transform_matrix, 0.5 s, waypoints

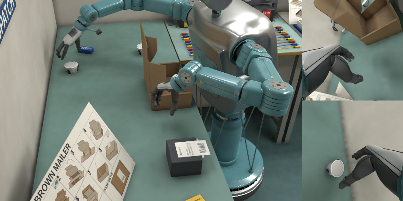R 691 -421 869, 13 -31 -94, 92 40 -1, 93, tips 15 -8 124, 21 97 127, 4 102 125. L 463 210 901, 16 5 -98, -34 94 -1, 64, tips 15 -7 124, 21 -86 125, 4 -87 125. Base. Camera 931 1221 1753, -30 -75 -59, -92 38 -1
right matrix: -0.381 0.915 0.129 0.691 0.860 0.402 -0.313 -0.421 -0.338 -0.008 -0.941 0.869; gripper: 0.093; thumb: 0.015 -0.008 0.124; index: 0.021 0.097 0.127; middle: 0.004 0.102 0.125
left matrix: -0.927 -0.338 0.164 0.463 -0.334 0.941 0.054 0.210 -0.173 -0.005 -0.985 0.901; gripper: 0.064; thumb: 0.015 -0.007 0.124; index: 0.021 -0.086 0.125; middle: 0.004 -0.087 0.125
base: 0.000 0.000 0.000

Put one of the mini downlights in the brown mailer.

right matrix: -0.379 0.915 0.135 0.694 0.859 0.403 -0.315 -0.421 -0.343 -0.003 -0.939 0.788; gripper: 0.094; index: 0.021 0.101 0.125
left matrix: -0.926 -0.338 0.165 0.463 -0.334 0.941 0.053 0.209 -0.173 -0.006 -0.985 0.902; thumb: 0.015 -0.008 0.125
